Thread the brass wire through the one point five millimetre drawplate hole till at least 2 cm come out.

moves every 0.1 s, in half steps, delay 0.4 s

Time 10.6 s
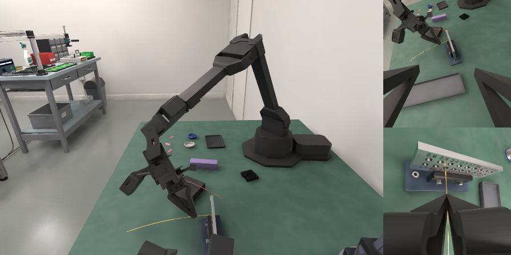C524 R499596340545575452499446416000 L502559287511560579592524469066

R522472492
R520472492
R518472494
R514472494
hold
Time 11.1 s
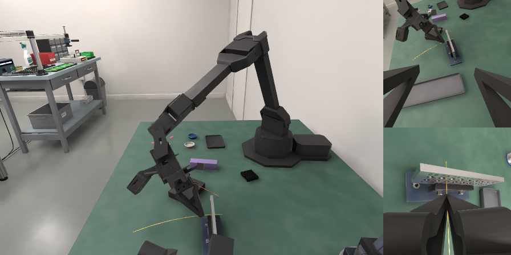C524 R503596340545575452499446416000 L502559287511560579592524469066

hold
hold
hold
R500474494494500506522
hold
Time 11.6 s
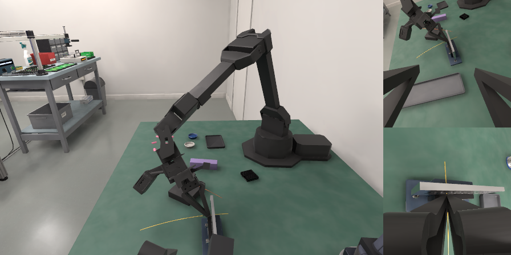C524 R507596340545575452499446416000 L502559287511560579592524469066

hold
hold
hold
hold
hold
hold
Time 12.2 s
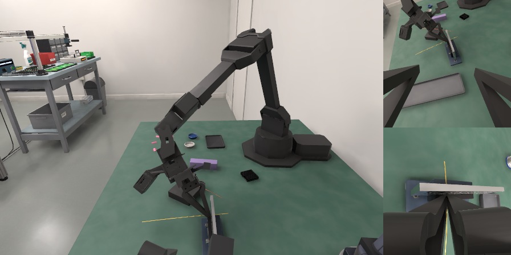C524 R507596340544575451499446416000 L502559287511560579592524469066

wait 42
R494466498
R482452506494500506500
R472436516
R460416526494498502500
R446402534494496496500
R432392542494496488500
R500498490498502506497
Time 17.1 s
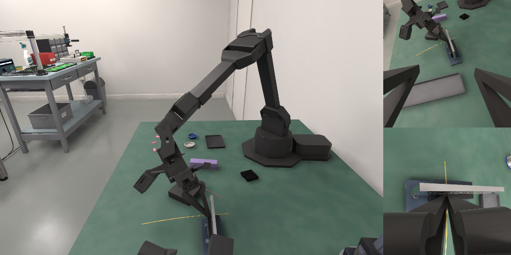C524 R507596340544576451500446416000 L502559287511560579592524469066

hold
hold
hold
hold
hold
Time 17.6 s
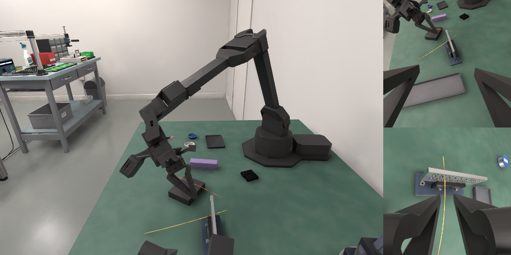C524 R500590344546575452498447416011 L502559287511560579592524469066

R484486500496502504500
R474480502494502504500
R466464506492502506500
R464450506492502508500
R470450504492502508500
hold
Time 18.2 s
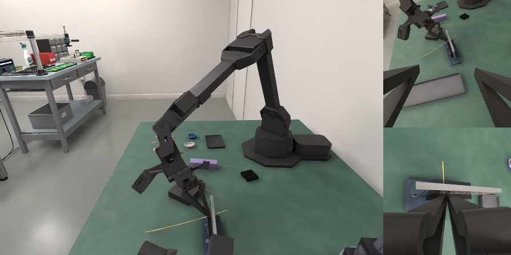C524 R506595339545577454502448415001 L502559287511560579592524469066

hold
hold
R484460502494500504530
R476454512494500498500
R466438520492500494500
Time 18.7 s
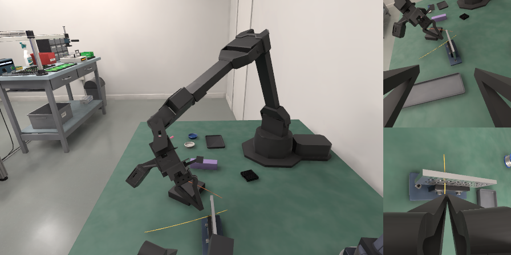C524 R503592341544576453501447415001 L502559287511560579592524469066

R458428522492498490500
R460432516494498490500
R470442508494498492500
R480458500
hold
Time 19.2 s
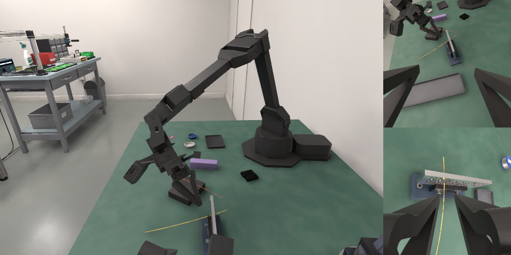C524 R501589343547575453501446416023 L502559287511560579592524469066

hold
hold
hold
hold
hold
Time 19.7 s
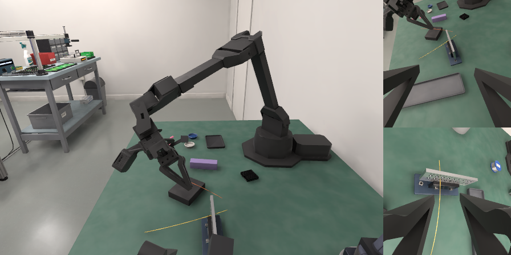C524 R497582346552570452498445417031 L502559287511560579592524469066

hold
hold
hold
hold
hold
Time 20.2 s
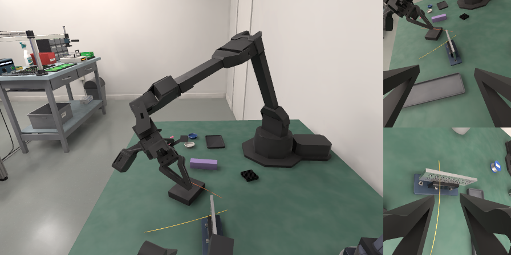C524 R497581346552570452499444417031 L502559287511560579592524469066

hold
hold
hold
hold
hold
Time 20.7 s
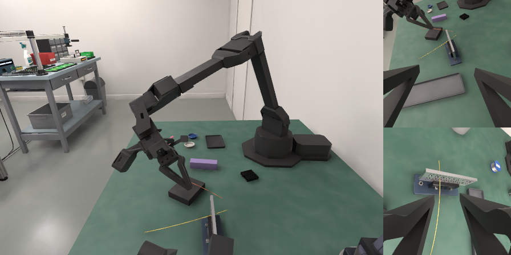C524 R497581346552570452499444417031 L502559287511560579592524469066

done
